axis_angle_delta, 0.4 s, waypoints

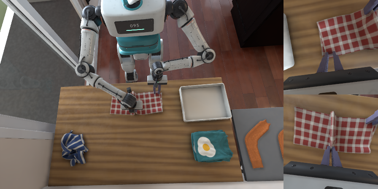R 522 -52 852, 0 0 -100, 3 100 0, 8. L 386 112 817, 26 -2 -96, -4 -100 1, 19. Base. Camera 744 64 1899, -30 -6 -95, 3 100 -7

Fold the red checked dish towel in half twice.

right position: 0.0 0.0 0.0; gripper: 0.6
left position: 0.4 1.1 -0.1; rotation: 0.54 0.63 0.56 0.2; gripper: 1.9
base: 0.0 0.0 0.0
